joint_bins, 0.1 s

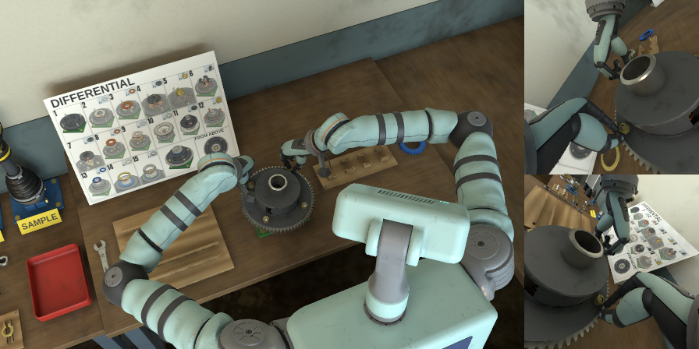R joints 88 54 -69 110 86 -68 54, 531 -42 95, 0 1 -100, 71 70 0, 0, tips 13 30 105, 13 47 105, 5 37 63. L joints 71 53 -46 111 89 -82 46, 534 82 94, 0 0 -100, -70 71 0, 0, tips 15 -32 104, 13 -49 105, 6 -36 63. Torso joints 166. Base. Camera -85 269 1180, 49 -18 -85, -37 -93 -1

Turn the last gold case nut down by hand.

128 129 128 131 126 128 131 0 128 128 128 128 129 128 128 128 128 129 126 126 129 127 126 132 1 128 128 128 128 129 128 128 128 128 128 128 128 128
